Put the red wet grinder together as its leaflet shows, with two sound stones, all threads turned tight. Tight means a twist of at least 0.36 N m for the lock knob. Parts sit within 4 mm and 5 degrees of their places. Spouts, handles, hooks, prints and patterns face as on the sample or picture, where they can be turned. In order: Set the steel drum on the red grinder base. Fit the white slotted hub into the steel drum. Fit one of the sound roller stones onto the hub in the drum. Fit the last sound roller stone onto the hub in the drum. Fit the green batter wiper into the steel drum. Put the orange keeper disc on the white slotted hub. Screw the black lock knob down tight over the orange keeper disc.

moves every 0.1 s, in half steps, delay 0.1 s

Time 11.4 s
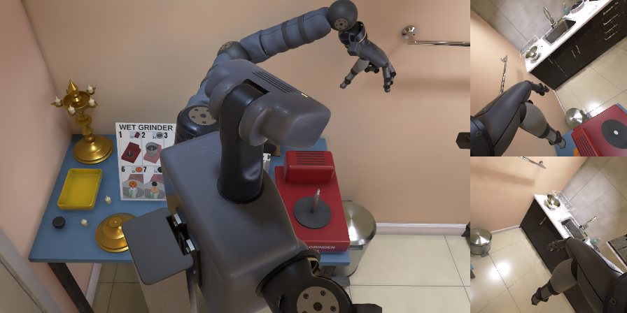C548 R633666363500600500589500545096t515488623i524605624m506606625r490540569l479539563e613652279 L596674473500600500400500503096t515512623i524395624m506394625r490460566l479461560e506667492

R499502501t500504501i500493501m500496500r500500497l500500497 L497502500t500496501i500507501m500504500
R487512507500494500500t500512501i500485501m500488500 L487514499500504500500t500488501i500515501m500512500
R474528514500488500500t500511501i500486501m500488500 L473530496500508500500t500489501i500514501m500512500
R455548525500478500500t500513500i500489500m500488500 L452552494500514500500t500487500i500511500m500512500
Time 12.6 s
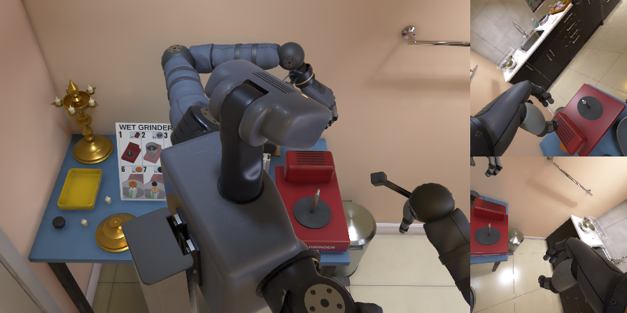C548 R602699381500600500555500584030t515524624i524569626m506569625r490540567l479539560e617667286 L563710469500600501407500537030t515476624i524431626m506432625r490460566l479461560e463669490

R430576541501466501500t500503500m500498500 L425582492499524501500t500497500m500502500
R430576541501468501500t500505499i499496499m500495499r500500499 L427584491500522500500t500495499i499504499m500505499r500500499l500500499
R432576539500468500500t500502500i500499500m500499500 L428584492500522500500t500498500i500501500m500501500l501500500
R430576541500466500500 L427582491500522500500
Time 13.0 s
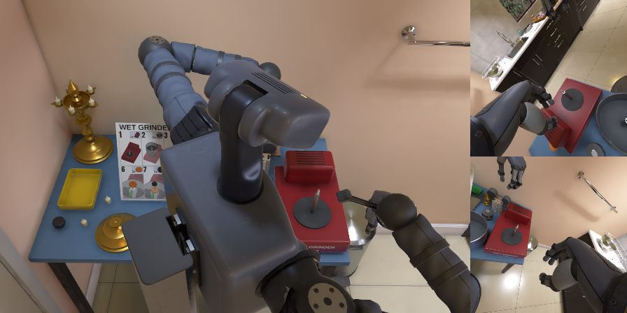C548 R587716390500600500533500594022t515528624i523565625m506565625r490540566l479539560e618678296 L547728468500600500414500552022t515472624i523435625m506435625r490460566l479461559e452660486

R430576541500466500500 L425582492500522500500l500500501
R430574541501466501500i500501500m500501500e491546551 L425582492500522500500
R430574541501466501500e488544551 L426582494500524500500
R430576538500466500500e486546554 L428582492500524500500
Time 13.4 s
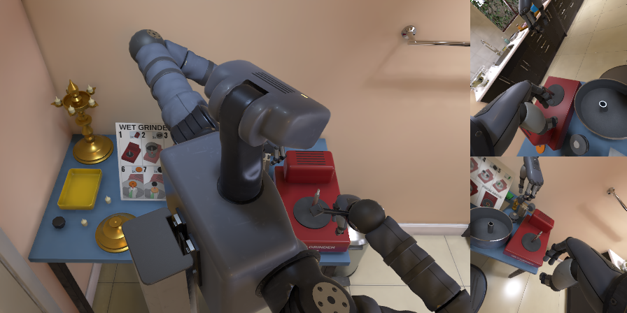C548 R572732399500600500508500600024t515527624i524566626m506566625r490540566l479539560e616688308 L531746466500600500424500565024t515473624i524434626m506434625r490460566l478461560e449655484

R430576538500468500500e481548555 L427582491500524500500
R430576541503468500500e478544555 L427582491500524500500
R430574541503466500500e476540558 L427582491500522500500
R430576541500466500500 L428582492500522500500
